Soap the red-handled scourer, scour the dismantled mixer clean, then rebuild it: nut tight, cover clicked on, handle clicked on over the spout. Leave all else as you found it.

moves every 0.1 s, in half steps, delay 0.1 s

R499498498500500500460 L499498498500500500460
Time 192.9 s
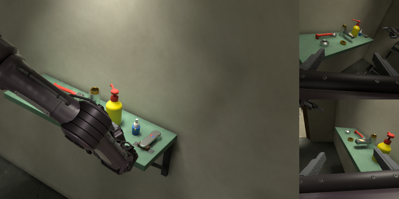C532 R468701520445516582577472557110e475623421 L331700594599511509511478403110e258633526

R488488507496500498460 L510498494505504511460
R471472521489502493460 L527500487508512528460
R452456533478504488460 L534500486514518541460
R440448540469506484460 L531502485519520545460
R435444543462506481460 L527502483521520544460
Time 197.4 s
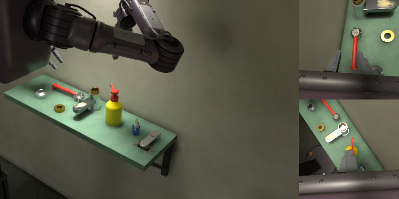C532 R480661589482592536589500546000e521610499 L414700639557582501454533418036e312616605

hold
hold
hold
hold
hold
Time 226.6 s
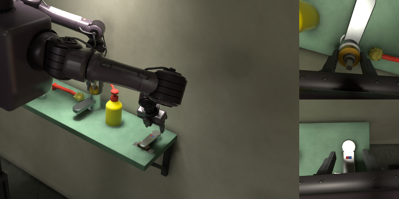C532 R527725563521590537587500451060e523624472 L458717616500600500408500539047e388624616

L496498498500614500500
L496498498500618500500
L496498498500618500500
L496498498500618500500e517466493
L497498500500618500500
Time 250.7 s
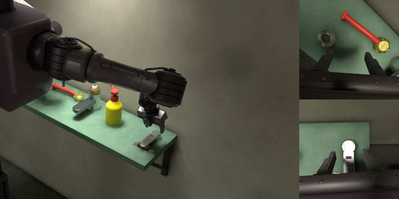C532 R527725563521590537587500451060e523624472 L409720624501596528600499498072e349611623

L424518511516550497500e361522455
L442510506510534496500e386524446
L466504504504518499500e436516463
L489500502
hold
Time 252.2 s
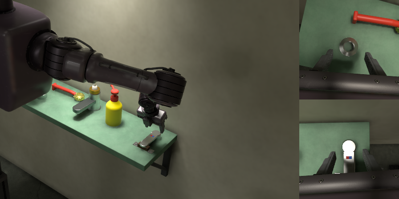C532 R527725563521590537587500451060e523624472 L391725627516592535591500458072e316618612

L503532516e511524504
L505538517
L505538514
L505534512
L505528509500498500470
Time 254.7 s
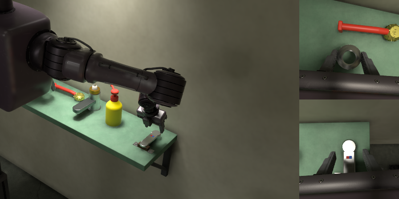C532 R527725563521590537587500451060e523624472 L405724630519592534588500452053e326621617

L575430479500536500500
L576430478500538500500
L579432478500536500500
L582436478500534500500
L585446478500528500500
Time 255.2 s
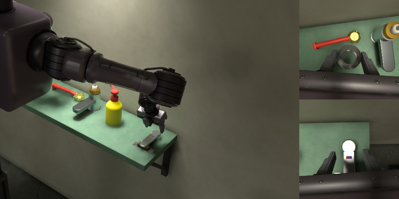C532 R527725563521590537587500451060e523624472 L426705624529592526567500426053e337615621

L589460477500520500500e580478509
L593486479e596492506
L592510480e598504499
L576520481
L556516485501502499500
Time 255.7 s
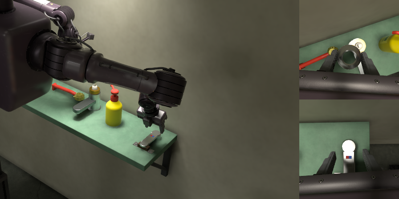C532 R527726563521590537587500451060e523624472 L451699618533592521555500416053e361611623

L526508490
L504502496
hold
hold
L497498500
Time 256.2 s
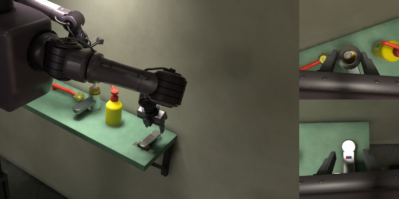C532 R527725563521590537587500451060e523624471 L460701616533592521554500416053e369613622

hold
L497504500499498499500
L494512500
L493524501
L494534500
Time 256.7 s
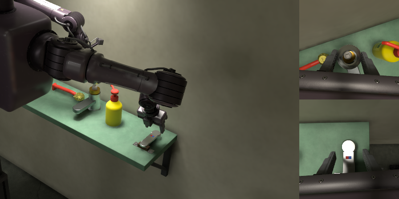C532 R527726563521590537587500451060e523624471 L459702616533592521554499416053e369614623

L496536498
L497532500
L497528500
L497522500
L496522498
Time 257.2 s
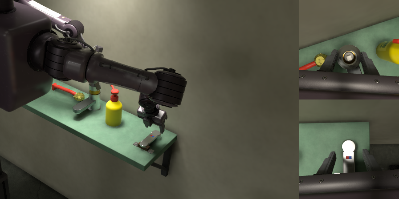C532 R527725563521590537587500451060e523624472 L459711616533592521555499416053e370619622

L496522498
L497522500
L497522500
L496524498
hold
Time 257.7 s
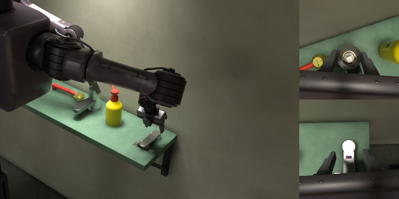C532 R527725562521590537587500451060e523624472 L459716616534591522555500416053e370621622

hold
hold
L497520500499500501500
hold
hold
L497508500
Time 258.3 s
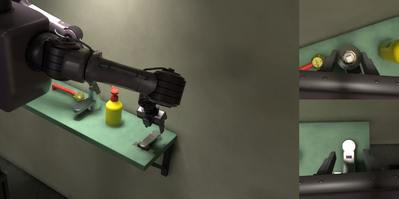C532 R527725563521590537587500451060e523624472 L459716616535591522555500416053e370622622

L497498500
L497496500
L497494500
hold
hold
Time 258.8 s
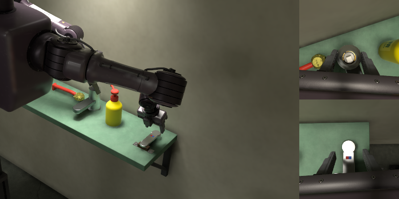C532 R527726563521590537587500451060e523624472 L459716616534592522555500416053e370622622

hold
R500514506500498500500 L497496500500500500510
R503532513 L497498500500500500509
R505540517
R505536517
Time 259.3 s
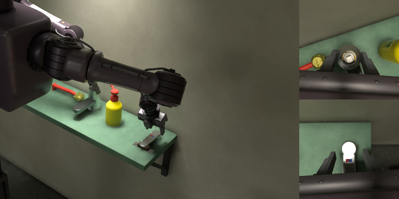C532 R528730565521590537588500452060e523625474 L459716616534592522555500416055e370621622

R505532514
R504526510501498499471
R501518504
R500506503
R499500501
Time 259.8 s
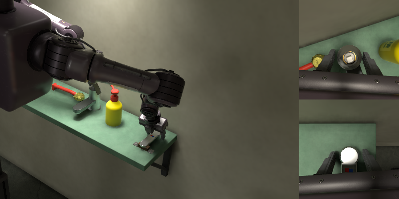C532 R530738568521590538588500452056e523629480 L459716616534592522555500416062e370621622

hold
hold
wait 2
R491468502 L493470498500500500508
R483434507 L482440497e484466503
R466412516 L458428497500496500500e464458508
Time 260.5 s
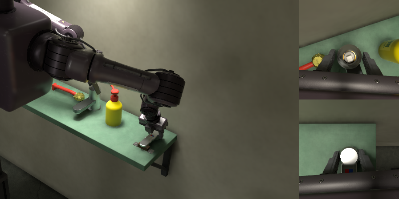C532 R529736568521590538588500453043e523629479 L459714616534592521554500416062e369620622

R453404523 L435430496500492500500e442462506
R443404529e506476524 L415442498499486499500e429470504
R435410536500502500500 L404458500501482499500
R433420536 L398470502501478499500
R431418540 L400466508501474499500
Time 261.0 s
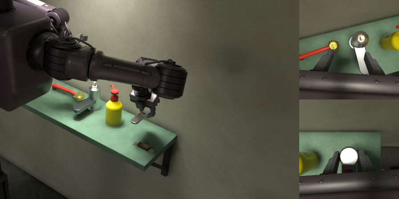C532 R517712575521590538588500452043e524622481 L441698616532591525562499422070e352611623

R425426539 L398470508500472500500
R422430542 L399470509501472501500
R414442544499502501500e488476598 L398470508501476501500
R408454547e479466609 L402470507501478499500
R405472549e465450614 L416472505501482499500
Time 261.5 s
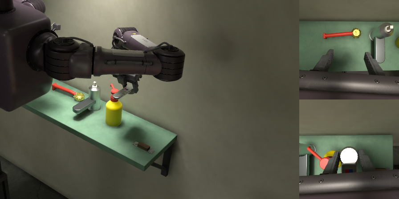C532 R497692586521590538587500451043e523617500 L414689618526591533579500439070e328609618

R403492551e450442616 L438476502501488501500
R406514548e442460607 L467486499
R411528547e437494601
R412540546e435522592
R415544543e436530578
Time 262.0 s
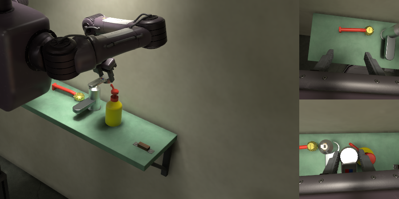C532 R471692601521590537587499451043e510607530 L399684619523590536585500447070e314609611

R427538535
R442528525 L499498496
R468514512
hold
hold
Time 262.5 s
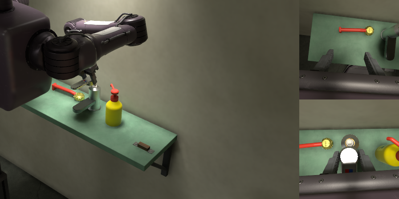C532 R453702610521590537587500451043e496613545 L399684619523591536585500447070e314609611

hold
hold
hold
R499498496
hold
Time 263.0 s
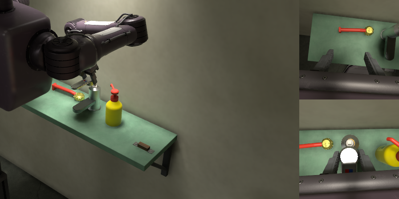C532 R454702610521590537587500451043e496613545 L400684619523591536585500447070e314609611

hold
hold
R502498496
hold
R507498505
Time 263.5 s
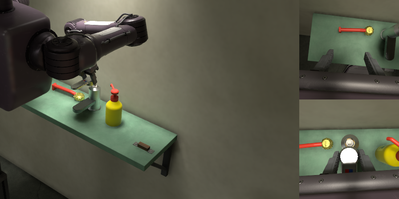C532 R454702610521590537587500451043e496613545 L400684619523591536585500447070e314609611

R514498519501502499500
R522498528
R522500528
R517502519
R508508506
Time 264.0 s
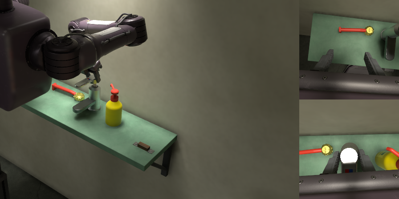C532 R458702615522590537587500450043e496613545 L400684619523591536585500447070e314609611

R500512497501500499500
R499514496
R499516496
R502520496
R502524496
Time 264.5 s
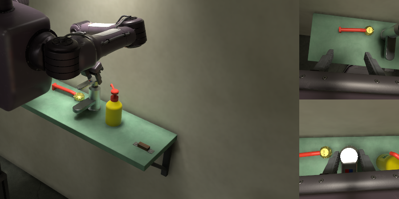C532 R458706617522590538587500450043e496615546 L400684619523591536585500447070e314609611

R502524496
R502522496
hold
hold
hold
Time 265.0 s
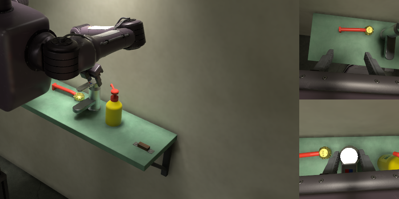C532 R458708617523589539587500450043e495617546 L400684619523590536585500447070e314609611

hold
R502510496 L501498499
R502498496
R502496496
R502494496
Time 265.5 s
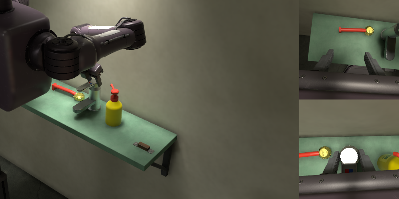C532 R458708617522590538587500450043e495617546 L400685619523591536585500447070e314609611

hold
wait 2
R502496496500500500510
R502498496500500500509
hold
hold
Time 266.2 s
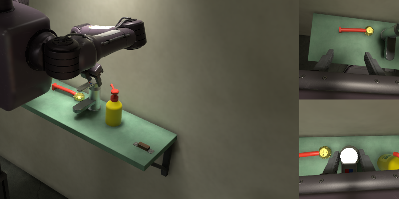C532 R458708617522590538587500450043e496617546 L400684619523591536585500447070e314609611

hold
hold
hold
hold
R499474493500494500500
R501446486499488501518
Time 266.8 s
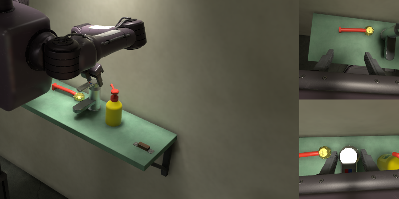C532 R459708617522590538587500450052e496617546 L400684619523591536585500447070e314609611

R503432468499480501500e531456472
R503430446499474501500e542454457
R503434431499470501500e550458442
R503442422499470501500
R506450417499472501500
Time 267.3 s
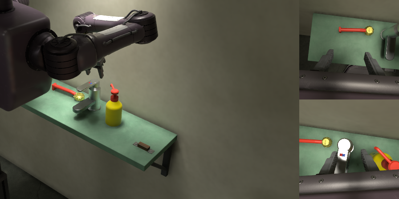C532 R459691607514590541595500469060e506606535 L400684619523591536585500447070e314609611

R507458414499478501500
R510480411499488501500
R514500413
R514508426
R512508444499500499500
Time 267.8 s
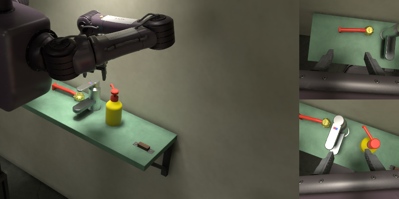C532 R462683584506591542599501484070e517602516 L400684619523591536585500447070e314609611

R506506468
R501502489500500500500
hold
R499498499
hold
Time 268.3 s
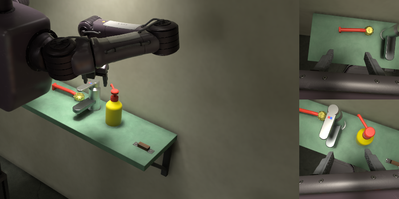C532 R463684576506591542599500484070e520603511 L400684619523591536585500447070e314609611

hold
hold
hold
hold
hold
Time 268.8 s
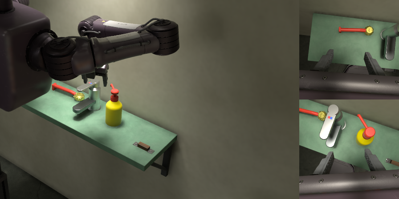C532 R463684576506591542599500484070e520603511 L400684619523591536585500447070e314609611

hold
hold
hold
hold
hold
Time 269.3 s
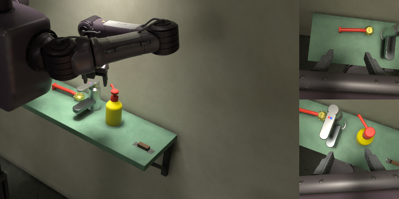C532 R463684576506591541599500484070e520603511 L400684619523591536585500447070e314609611

done
